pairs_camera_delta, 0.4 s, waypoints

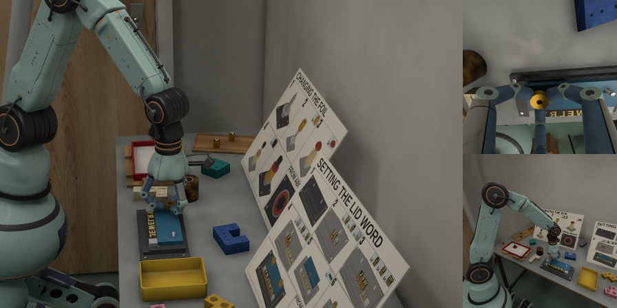R -140 126 1767, -1 90 43, -44 38 -81, 22, tips 0 -20 132, 16 10 132, -16 10 132. Base. Camera 901, 1 -91 -42

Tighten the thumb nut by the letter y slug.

position x=+1 y=-1 z=+0 rotation rx=-0.7 ry=+49.1 rz=+23.5 grip=-15 thumb thumb_x=+0 thumb_y=+7 thumb_z=-4 index index_x=-11 index_y=-7 index_z=-7 middle middle_x=+11 middle_y=-7 middle_z=-7 | base forward=+0 left=+0 turn_left=+0.0
